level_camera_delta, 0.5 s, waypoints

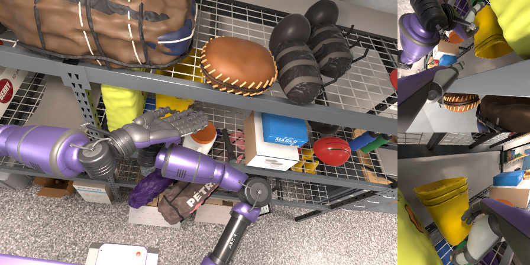R 9 1076 703, -30 66 69, 90 -5 44, 118, tips 26 9 218, 42 154 219, 11 153 219, -17 70 115, -37 69 105. L 36 613 540, 36 -52 78, -66 -73 -18, 52, tips 97 -182 130, 47 -251 170, 8 -268 179, -31 -253 171, -70 -215 149. Camera 2442, 17 85 51, 98 -20 0

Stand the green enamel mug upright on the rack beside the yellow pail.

done
